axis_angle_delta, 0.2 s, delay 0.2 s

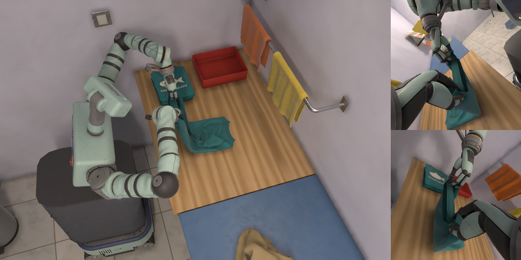R 434 3 1035, 0 1 -100, 61 79 1, 4, tips 11 36 102, 19 51 105, 4 53 105. L 446 158 1034, 0 0 -100, -25 97 0, 3, tips 14 -35 103, 18 -51 105, 3 -50 105. Base. Camera 327 -898 2265, 12 56 -82, 98 -22 0

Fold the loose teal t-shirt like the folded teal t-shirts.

right position: 0.3 -0.2 -0.1; rotation: -0.49 0.79 -0.37 0.4; gripper: 0.0; thumb: 0.3 1.4 -0.6; index: -0.2 -1.4 -0.5; middle: 0.0 -0.7 -0.3
left position: 0.3 0.2 -0.1; rotation: 0.36 0.93 -0.02 0.3; gripper: 0.0; thumb: 0.1 -1.5 -0.7; index: -0.1 1.5 -0.6; middle: 0.0 0.7 -0.3
base: 7.3 -0.2 0.1
